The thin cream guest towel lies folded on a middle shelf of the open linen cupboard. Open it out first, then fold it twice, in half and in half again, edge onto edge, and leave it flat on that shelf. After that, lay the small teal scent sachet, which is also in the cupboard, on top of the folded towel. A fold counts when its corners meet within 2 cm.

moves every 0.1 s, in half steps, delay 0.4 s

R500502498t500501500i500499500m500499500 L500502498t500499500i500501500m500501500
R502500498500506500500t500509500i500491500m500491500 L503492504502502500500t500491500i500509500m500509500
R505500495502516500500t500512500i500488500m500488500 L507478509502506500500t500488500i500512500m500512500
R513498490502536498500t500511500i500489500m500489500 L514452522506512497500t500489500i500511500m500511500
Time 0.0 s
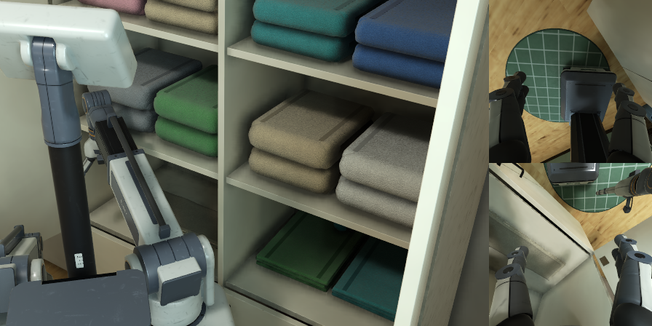C531 R416741618500600500403500477126t500425646i512574647m488574647e427688597 L369829580500600499598500522126t500575645i512426647m488426647e375757559

R518498483504556497500t500508499i500490499m500490499 L520424535509518494500t500492500i500511500m500511500
R521496480504572497500t500506500i500489500m500489500 L527402544511524494500t500493500i500511500m500511500
R525496478506582497500t500506500i500489500m500489500 L531388552513528494500t500494500i500511500m500511500
R525496476508588497500t500506500i500488500m500488500 L533382555515530494500t500494500i500511500m500511500
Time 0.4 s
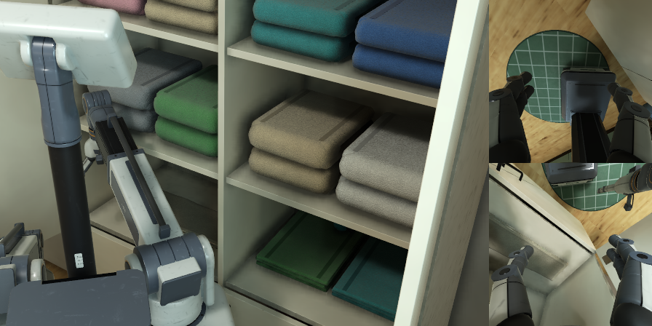C531 R416741618500600501401500486111t500435646i512563647m488563647e427688596 L370826582500600500598500519112t500565646i512436647m488436647e375756559

R525496476508590497500t500507500i500489500m500489500 L533380557515530494500t500494500i500511500m500511500
R526494476508590497500t500508500i500489500m500489500 L533380555515528496500t500493500i500511500m500511500
R527494478508590499500t500509500i500488500m500488500 L533380557515528496500t500492500i500511500m500511500
R525496476510588498500t500509500i500488500m500488500 L531380558518530497500t500491500i500512500m500512500
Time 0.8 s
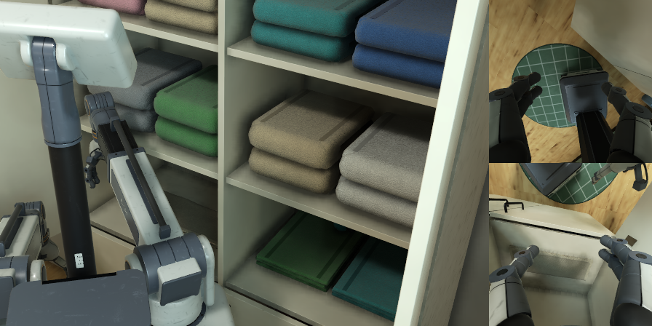C531 R421740614503600503408502539091t500443646i512551647m488551647e430688592 L375804592505599508600495501090t500556646i512449647m488449647e377741563

R525496476512588500500t500509500i500488500m500488500 L531380558518530497500t500491500i500512500m500512500
R525496476512590500500t500508500i500494500m500494500 L533380555518528497500t500491500i500511500m500511500
R527496478512590502500t500511500i500494500m500494500 L533380555518528499500t500490500i500506500m500506500
R525496478512584502500t500512500i500496500m500496500 L531384554518526499500t500489500i500504500m500504500
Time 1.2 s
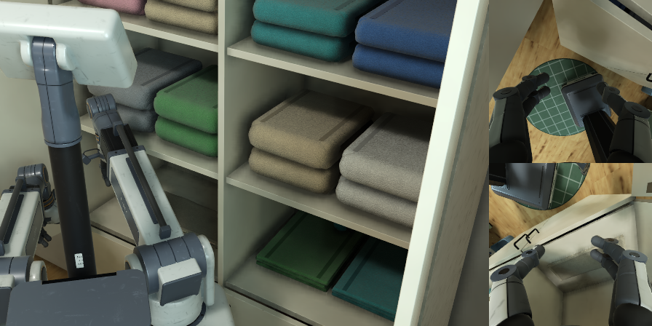C531 R426738609508600505451499587067t500453646i512537647m488537647e432687586 L382778605511598518598492480069t500548646i512462647m488462647e379722568

R523496478512578502500t500512500 L529392552518524499500t500488500
R518496483510562500500t500507498i500492498m500492498 L523416541514520500500t500496499i500505499m500505499
R513498490506542501500t500504500i500499500m500499500 L516446526510514500500t500489496i500510497m500510497
R505500495504522499500 L508472513t500497500i500500499m500500499
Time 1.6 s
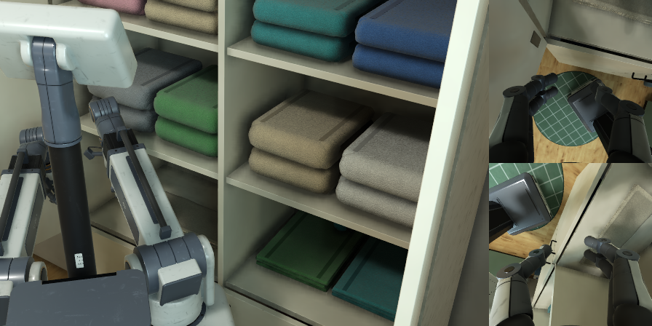C531 R432737605511599508513490599047t500464646i512528647m488528647e435687580 L389753617516595527591496459046t500537646i512473647m488473647e382703575

R501502496502508500500 L503490504502502500500i500497501m500497501
hold
hold
Li500499500m500499500
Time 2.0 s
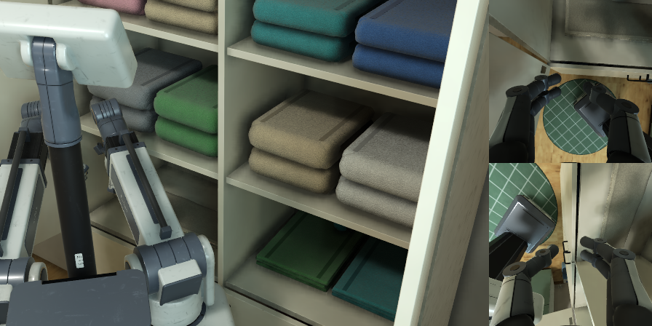C531 R435736602514599509550485585033t500473645i512523646m488523646e438687576 L393737625520592533585500448028t500525644i512480645m488480645e383690580

hold
hold
R502502498
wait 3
R500506498 L500506498
R500514498e500504500 L502514498e500506500
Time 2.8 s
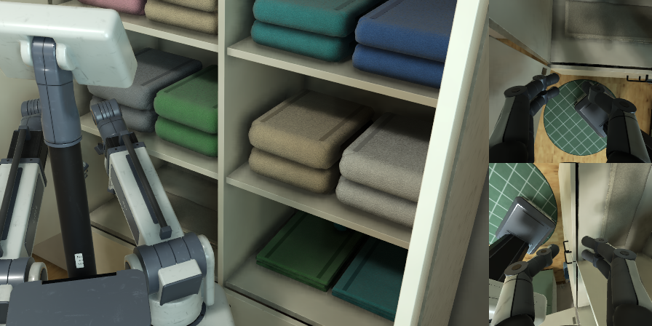C531 R435736601514599510551484584034t500474646i512525647m488525647e438687575 L393736625521592533585500447034t500526646i512475647m488475647e383689581

R500524498e500516502 L502524498e500516500
R500536498e500528502 L500536498e500528500
R500546500e500536502 L500544500e500536500
R502554500e500544500 L500554500e500544500
R502558498e500548500 L502558498e500548500
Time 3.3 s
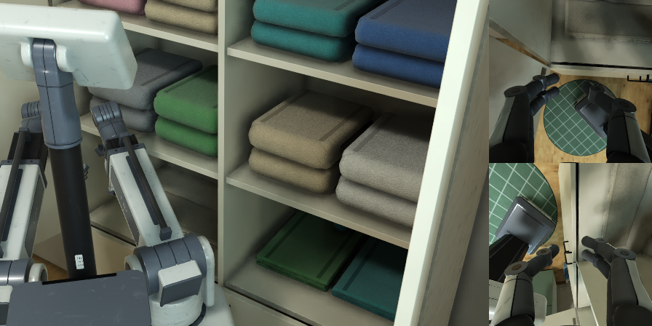C531 R435738601514599510551484584034t500474646i512525647m488525647e438688575 L393738625521592533585500447034t500526646i512475647m488475647e383690581

R500552498e500542500 L500554498e500542500
R500540498e498530500 L500540498e500532500
R500534498e500526502 L500534498e500528502
R502540498e500530500 L502538498e502532500
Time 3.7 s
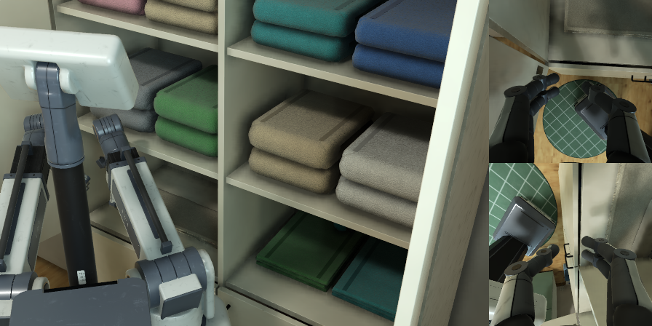C531 R435748601514599510551484584034t500474646i512525647m488525647e438697575 L393748625521592533585500447034t500526646i512475647m488475647e384699581

R500544498e500536502 L502544498e500536500
R500546500e500536502 L500546498e500538500
R500544500e500536502 L500546498e500536500
R502546498e500538500 L500548500e500538502
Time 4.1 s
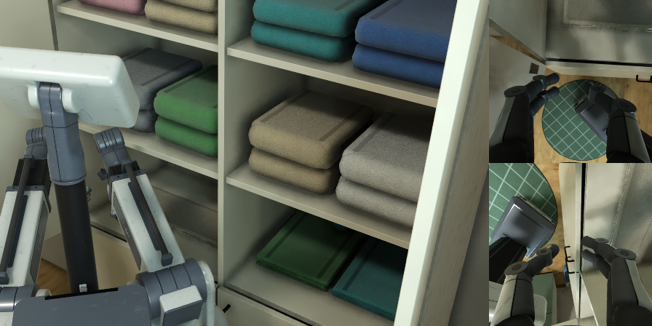C531 R435757601514599510551484584034t500474646i512525647m488525647e438706575 L393757625521592533585500447034t500526646i512475647m488475647e383708581

R502546498e500536500 L500546500e498538500
R500546498e500536500 L500544498e500536500
R500544500e498536502 L500544498e500534500
R500540498e498530502 L502538498e502532500
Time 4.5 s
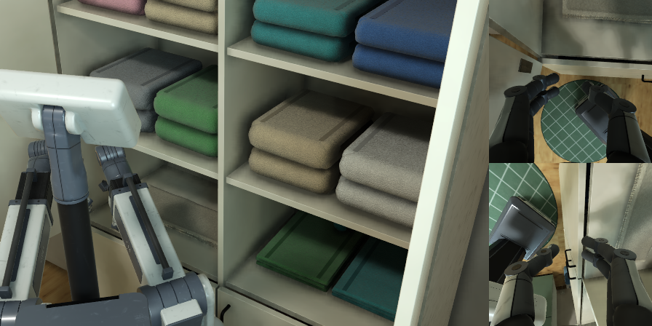C531 R435766601514599510551484584034t500474646i512525647m488525647e438715575 L393767625521592533585500447034t500526646i512475647m488475647e383717580

R500536498e500528500 L502536500e500528502
R500538498e500530502 L500538498e500530500
R500536500e500528502 L500536498e500528500
R500526500e500520502 L500526498e500520502
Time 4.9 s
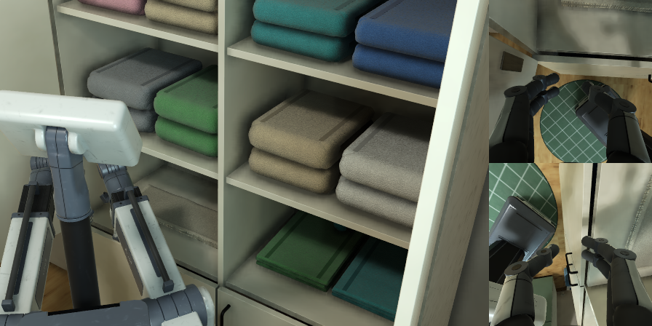C531 R435776601514599510551484584034t500474646i512525647m488525647e438725575 L393776625521592533585500447034t500526646i512475647m488475647e383727581

R502514498 L500514500
L500504500
hold
hold
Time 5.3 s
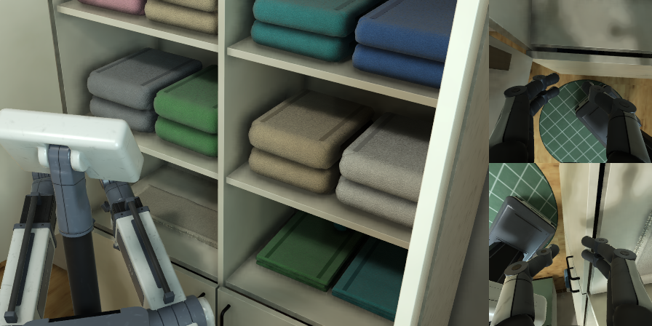C531 R435783601514599510551484584034t500474646i512525647m488525647e438732575 L393783625521592533585500447034t500526646i512475647m488475647e383734580

hold
R503504504502504502500 L502502502
R523508529515520506500 L515504520
R545512552528540510500 L529506542
R561512555530552509500 L537508553
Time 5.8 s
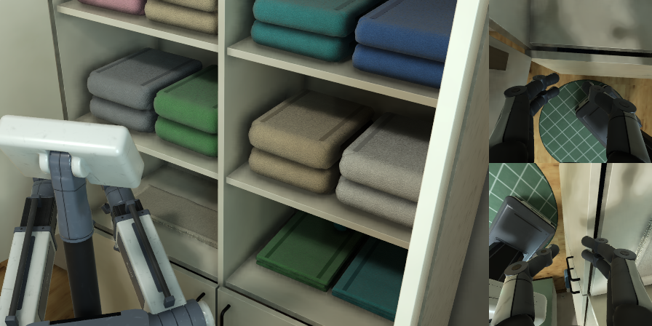C531 R435784601514599510551484584034t500474646i512525647m488525647e438734575 L393784625521592533585500447034t500526646i512475647m488475647e383736581

R570508546526556508500 L535508555
R578502534521560503500 L535508555502500498500
R581498526516562499500 L533506554
R581498528518560499500 L533506554
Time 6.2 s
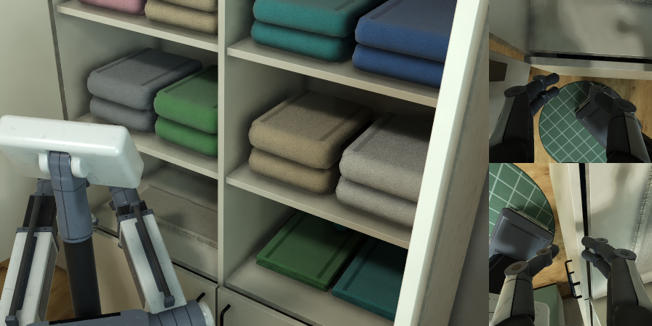C531 R440785607512598518564479574034t500474646i512525647m488525647e442736575 L396784630520592533585500447034t500526646i512475647m488475647e386736585

R582500530522558501500 L531506556502500500500
R586502531524558500500 L531508556
R588504529526558500500 L529506556
R590506518523558502500 L529502556
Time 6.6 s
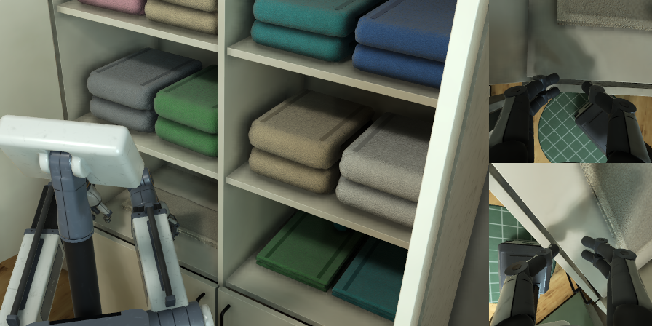C531 R456785616519595526589472537034t500474646i512525647m488525647e451737578 L403785642521592533585500447034t500526646i512475647m488475647e391737597

R594504505518558509500 L527498556
R593502485509558519500 L529494554
R582500471502552524500 L526492551498500502500
R549500476499532516500 L517494532
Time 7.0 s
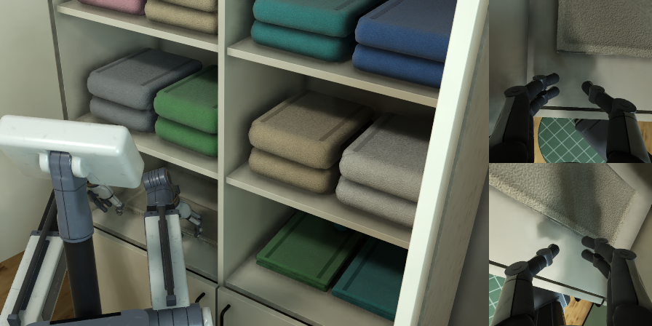C531 R474785623530590531595471492034t500474646i512525647m488525647e460739581 L410787654521592534585500447034t500526646i512475647m488475647e397737608

R517500489499512506500
hold
hold
L500500498
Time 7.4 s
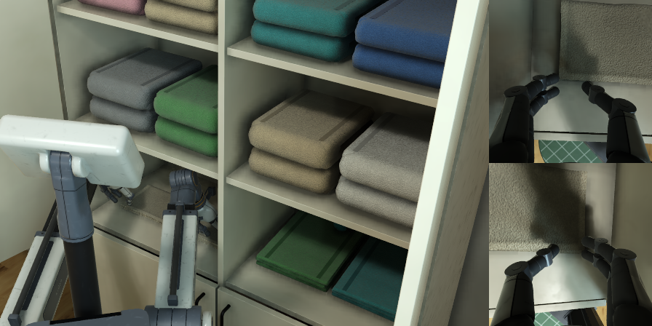C531 R493786621531592524586484452034t500474646i512525647m488525647e475739582 L416786666521592533585500447034t500526646i512475647m488475647e402736621

hold
hold
L500500498
hold
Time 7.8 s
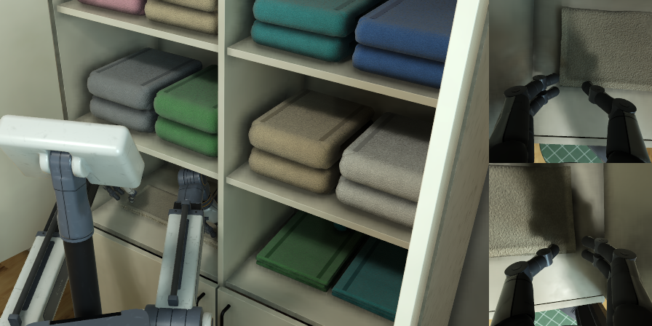C531 R495785620529593522584486447034t500474646i512525647m488525647e477738582 L417785667520592533585500447034t500526646i512475647m488475647e403735622

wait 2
R504506501499500504500 L499506506499500506500
R509514505498500511500 L499514518495500517500
R511520506496500513500 L499522520493500521500
R509522505 L500526514496500515500
R504518501501500504500 L499520504
R500510498 L500512500
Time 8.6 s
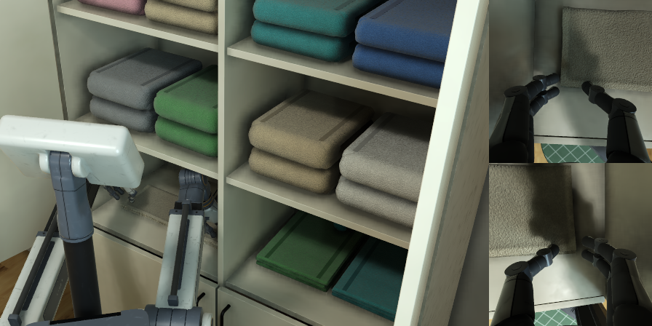C531 R496786620527594521584488448034t500474646i512525647m488525647e477738583 L416786668517593532585503447034t500526646i512475647m488475647e404735623

hold
L500504500
hold
hold
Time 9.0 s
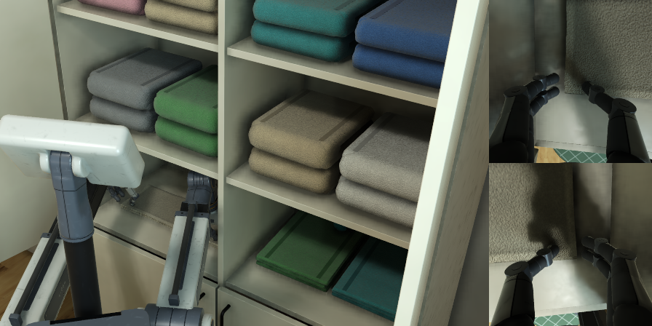C531 R497790621522595520585492448034t500474646i512525647m488525647e481740585 L416790671509595530584509447034t500526646i512475647m488475647e408738628

Rt500500499
Lt500500499
hold
R500502498 L500502498
R500504498 L500504498
R500506498 L500506498
R500506498t500500501 L500506500
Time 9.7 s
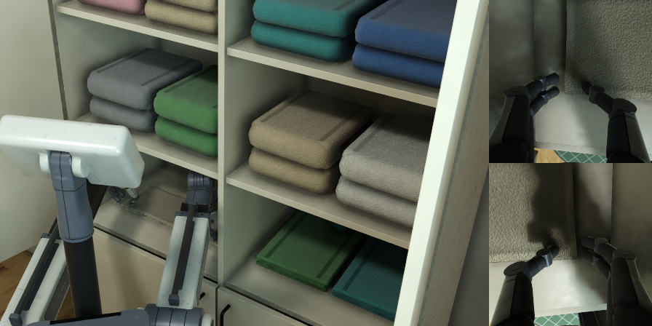C531 R497790621522595521585492448034t500474645i512525647m488525647e482741585 L416791671509595530584508447034t500526645i512475647m488475647e408738628

L500506500t500500501
R500504500
hold
hold
hold
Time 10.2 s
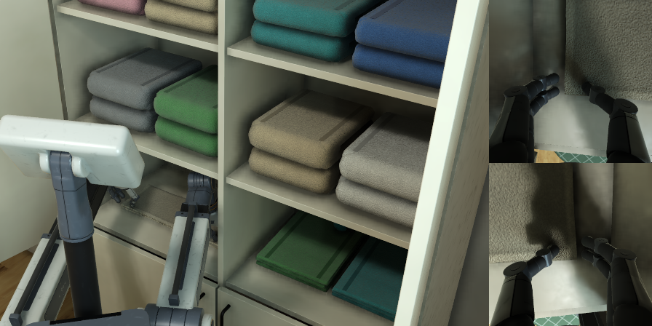C531 R497791621522595521585492448034t500474645i512525647m488525647e482741585 L416791671509595530584508447034t500526645i512475647m488475647e408739628

R496502490496500503500 L494504491496500503500
R486504476489500508500t500499500 L484504474489498506500
R478506465486500512500 L474506464481498507500
R476506461484500515500 L471508458479498507500
R476506461484500515500 L471508458479498507500
R475506459484500515500 L471508456479498509500
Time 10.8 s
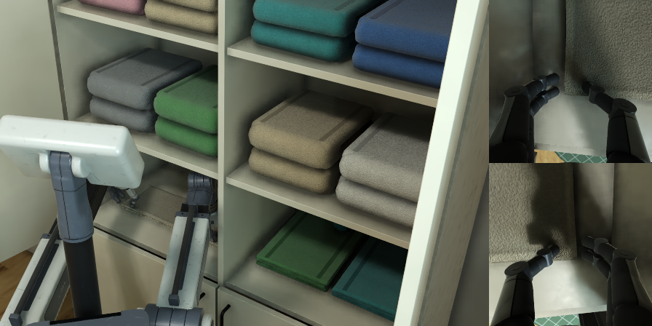C531 R497791620521596520585492448034t500474646i512525647m488525647e482741585 L416792671509595529584508447034t500526646i512475647m488475647e408739628

R475506459484500515500 L471508456479498509500
R475506459484500515500 L471506456479496509500
R481504469487500510500 L476506465483498507500t500502500
R491504483493500505500 L487506482
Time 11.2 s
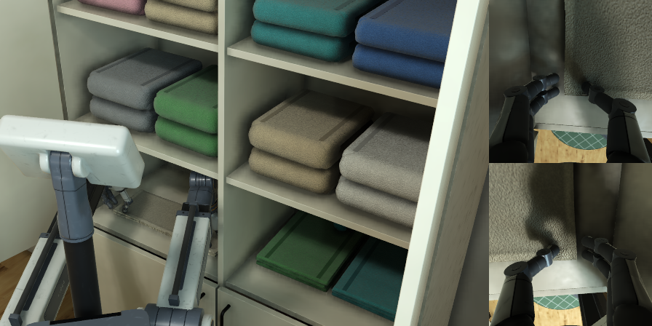C531 R492791613512599510585495448034t500474645i512525647m488525647e482740583 L411792663504599516585505447033t500525645i512475647m488475647e406737628

R497504494t500498501 L495506493496500503500
Lt500502501
L498504498
R498504498t500501500i500498500m500498500 L500504498t500500501i500501500m500501500
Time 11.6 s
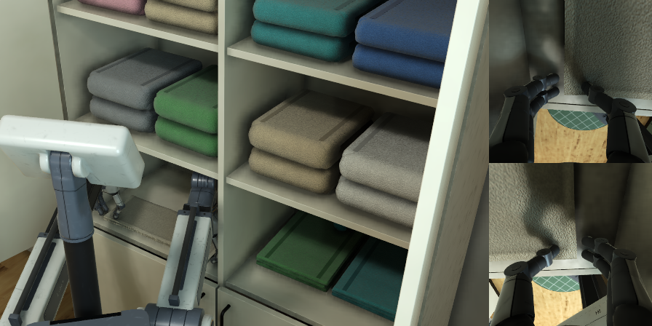C531 R487791605502600501586498448033t500474645i512525647m488525647e483740582 L406792654499600502586502449033t500525645i512475647m488475647e404737628

R496504501t500506499i500495499m500495499 L501504496t500495499i500505499m500505499
R494502501t500501500i500499500m500499500 L503504495t500499500i500501500m500501500
R494502501t500504499i500496499m500496499 L503502495t500496499i500503499m500503499
R496502501t500502500i500497500m500497500 L503502495t500498501i500502501m500502501
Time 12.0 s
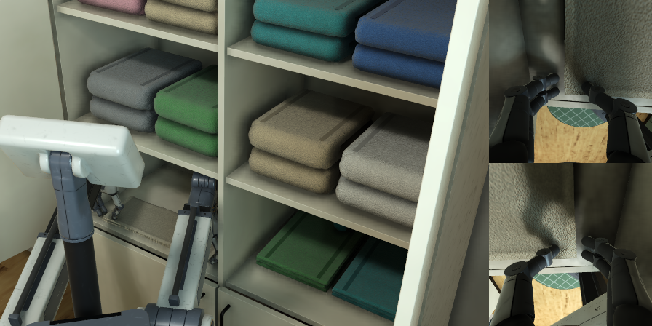C531 R487791605501600499586499448034t500474645i512525647m488525647e483740582 L405792654499600501586501449034t500526645i512475647m488475647e404737629

R494504501t500503501i500496500m500496500 L503502495t500497501i500504500m500504500
R494502501t500503501i500496500m500496500 L503502495t500497501i500504500m500504500
R494502501t500503501i500496500m500496500 L505504495t500496501i500505500m500505500
R496502501t500504500i500496500m500496500 L505504495t500496500i500505500m500505500
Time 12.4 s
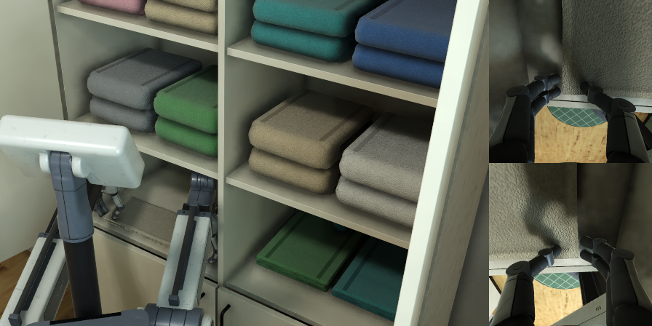C531 R486791605501600499586498449027t500478645i512522646m488522646e483740582 L406792653499600500586501449028t500523645i512478646m488478646e405737628

R494504503t500504500i500496500m500496500 L503502495t500496500i500505500m500504500
R494504503t500504500i500496500m500496500 L503502495t500496500i500505500m500505500
R494502501t500504500i500495500m500495500 L503502495t500496500i500505500m500505500
R496502501t500504500i500495500m500495500 L505504495t500496500i500505500m500505500
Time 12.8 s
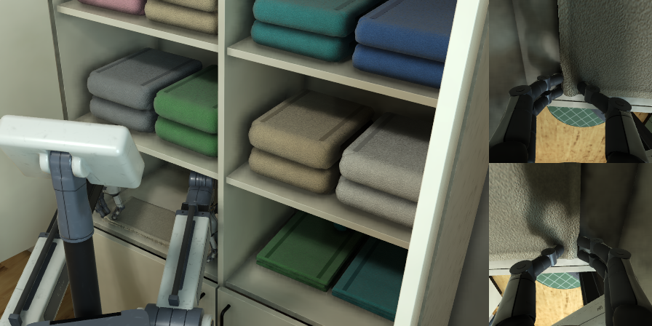C531 R485791606502600499586498448018t500482645i512517646m488517646e482740583 L407792653498600500586502449019t500518645i512482646m488482646e406737627

R496502503t500504500i500495500m500495500 L505502495t500496500i500505500m500505500
R496504501t500504500i500495500m500495500 L503502495t500496501i500506500m500505500
Rt500504500i500494500m500494499 Lt500496500i500506499m500506499
R498502498t500501500i500494499m500492499 Lt500495500i500507499m500507499
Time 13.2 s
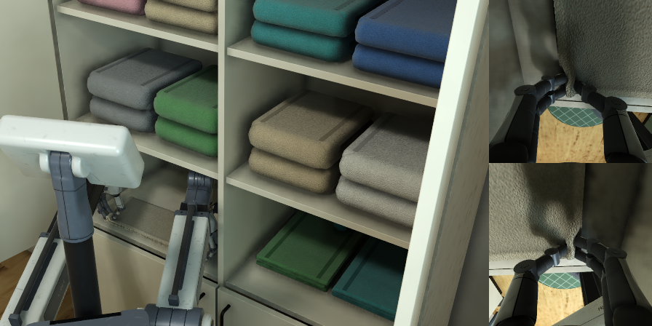C531 R484791606502600499586498449009t500487645i512513647m488513646e481740583 L408792652498600500586502449009t500513645i512487647m488487647e407737627

Ri500493499m500497499 Lt500499499i500504498m500507499
Rt500500499i500493499 Lm500507499
R500504500i500493499 Lt500495498i500506498m500504498
Rt500505498i500496498m500493497 Lt500489496i500509497m500507497
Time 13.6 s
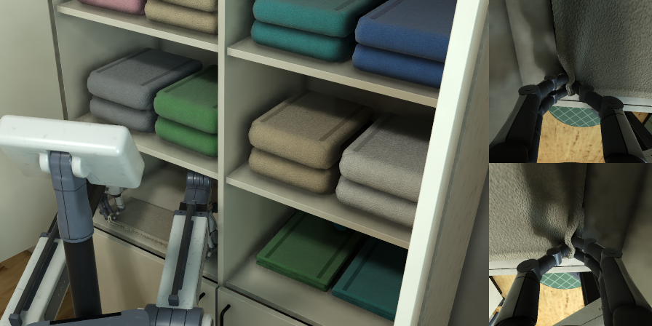C531 R483791607502600499586498449005t500489646i512510648m488512648e481740584 L409792652498600501586502449004t500511646i512489648m488490647e408737626

Rt500510496i500494496m500489496 Lt500484494i500513495m500510495
Rt500515494i500490495m500486495 Lt500484493m500511495
Rt500515494i500490495m500487495
hold
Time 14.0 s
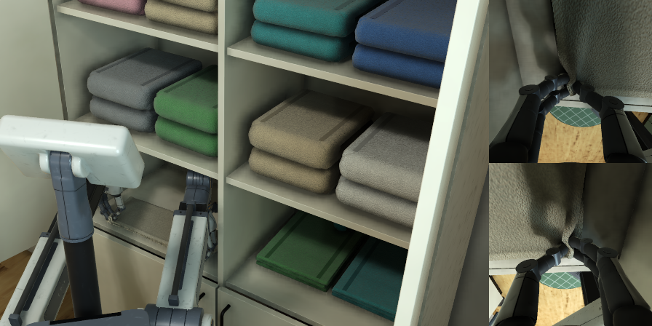C531 R483791607502600499586498449004t500487646i512505648m488511648e481739584 L409792652498600501586502449003t500511646i512490648m488493648e407737626

hold
R500496500500500490500 L500498500507500495500
R500488502504498477500 L500490502518500487500
R500484502505496471500 L500484502526502484500
R502482502507496468500 L500482502528502483500
R503482504507498468500 L500482502525502482500
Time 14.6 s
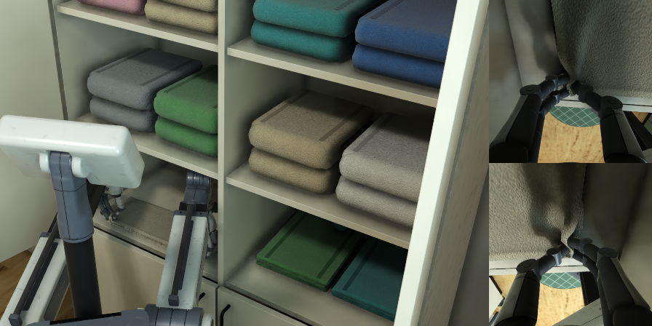C531 R483791607502600499586498449001t500489645i512504647m488509647e481739584 L409792652499600501586502449001t500510646i512491647m488493647e408737626

R501482504505498469500 L500482502525502482500i500512495
R501482504505496469500 L500482502525502482500
R500482502505496469500 L498482502528500483500
R500488500504498477500 L500486500520500489500
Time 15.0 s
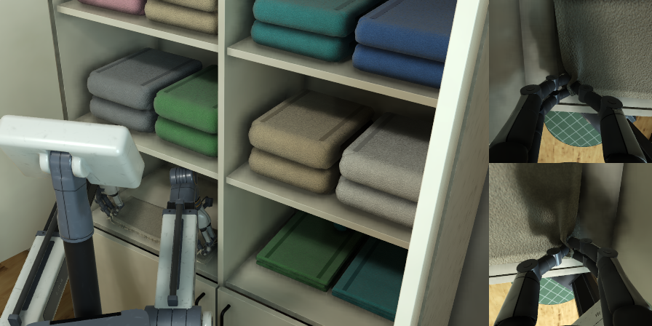C531 R484787608523597504585482450001t500489645i512504647m488509647e472738583 L409788653510598518585501448000t500510646i512492647m488493647e403735618

L500494498509500494500
R502502500 L500500500
hold
hold
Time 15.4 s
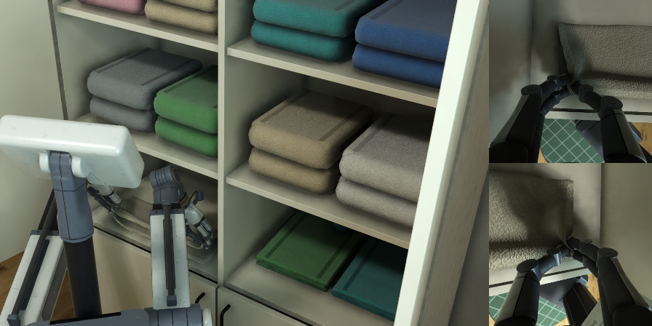C531 R485783609544590508580466451001t500489645i512504647m488509647e463738581 L410784654522591536585500447000t500510646i512494646m488493647e396736609

hold
L500502498
L500504498
hold
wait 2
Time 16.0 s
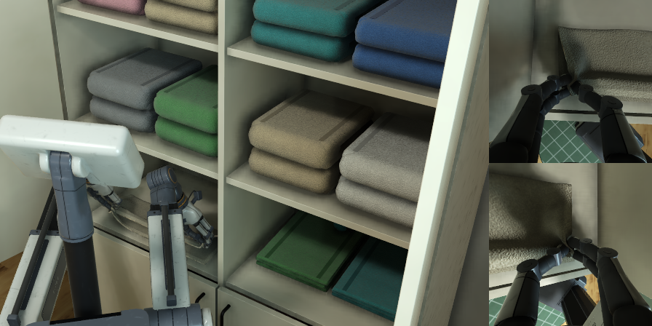C531 R485783609545589508579464451001t500489645i512504647m488509647e461738581 L410784654523590537585500447000t500510646i512494646m488494647e395736606

L495510495491500506500
L492518489480500511500
L492522489476500516500
L492522489476500516500i500509496
L495514493t500492496i500503498m500503497
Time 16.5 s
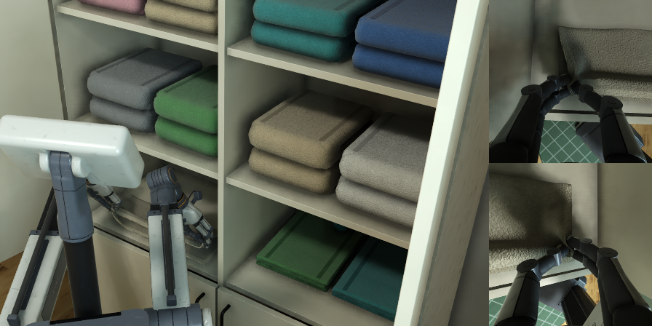C531 R485783609545589508579464451001t500489645i512504647m488509647e461738581 L410784654523590537585500447000t500510646i512494646m488493647e395736606

L496506499494500503500t500506498i500490500m500491499
L496502499t500515500i500482501m500483500
L494500501t500516500i500482501m500482501
L494500501t500512500i500488500
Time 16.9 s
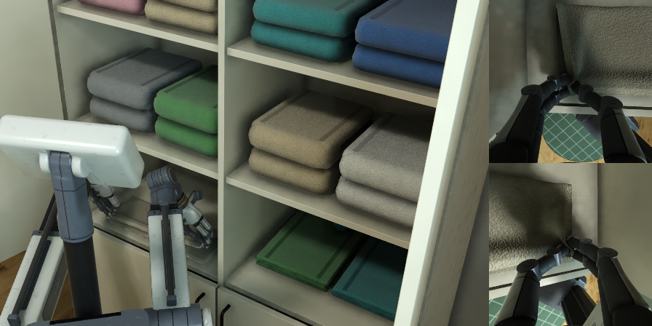C531 R485783609545589508579464451001t500489645i512504647m488509647e461738581 L408788652514596523585500447000t500510646i512494646m488493647e399736613

L494500503t500505500i500495500m500495500
L496500503t500501500
L494500503
L494498501
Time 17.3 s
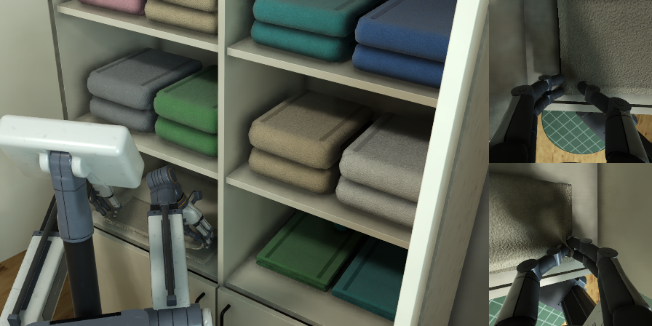C531 R485783609545589508579464451001t500489645i512504647m488509647e461738581 L407789652513597520585500447025t500522646i512480647m488480647e398736614

L496498501
L498500500
hold
hold
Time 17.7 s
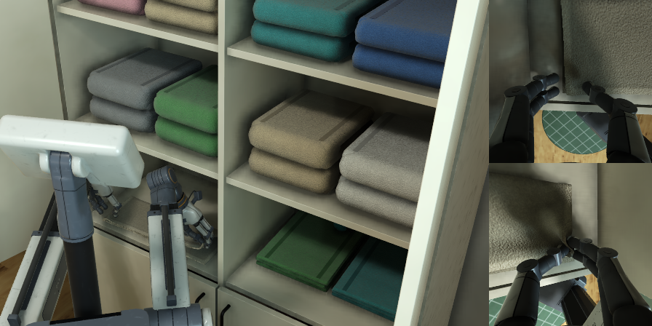C531 R485783609545589508579464451001t500489645i512504647m488509648e461738581 L406789653513597520585500447035t500527646i512475647m488475647e397736615

hold
L501504496494500503500
L503508493485496508500
L505510493478494514500
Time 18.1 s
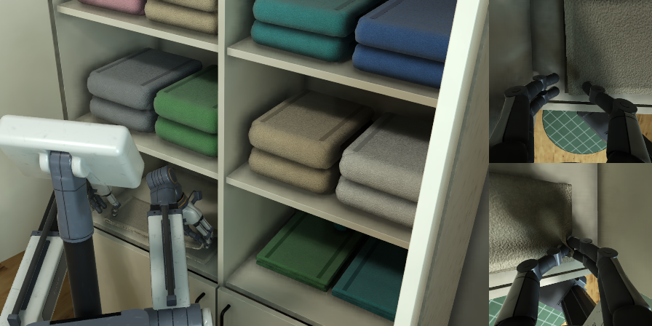C531 R485783609545589508579464451001t500489645i512504647m488509648e461738581 L405788653513597520585500447035t500527646i512475647m488475647e397736616

L505510491476494516500
L503512491480496513500
L501514494485496508500
L501514496491498506500
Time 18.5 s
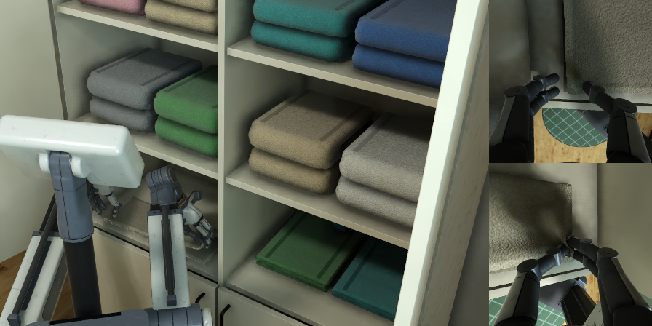C531 R485783609545589508579464451001t500489645i512504647m488509648e461738581 L405789652509599514586499449035t500527646i512475647m488475647e398736618

hold
L500506498500500500500
L500504498
hold
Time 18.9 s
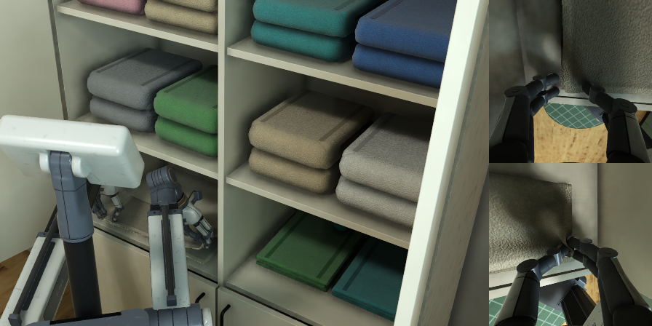C531 R485783609545589508579464451001t500489645i512504647m488509648e461738581 L406792651501600501587500451034t500526646i512475647m488475647e404736625

hold
Li500501500m500501500
L502502498t500496499i500504499m500504499
L503502495t500497500i500504500m500504500
L503502495t500498500i500502500m500502500
